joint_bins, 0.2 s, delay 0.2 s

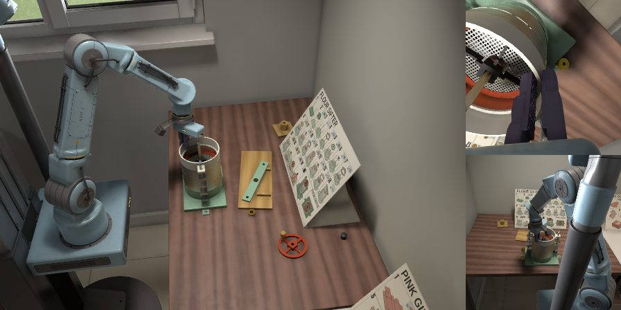R joints -55 22 -27 117 -8 60 -42, 398 211 192, -8 -12 -99, -77 64 -1, 7. Torso joints 514. Camera 468 -950 1153, 6 74 -67, 99 -12 -4

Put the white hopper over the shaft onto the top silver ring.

127 126 128 127 126 131 129 65 128
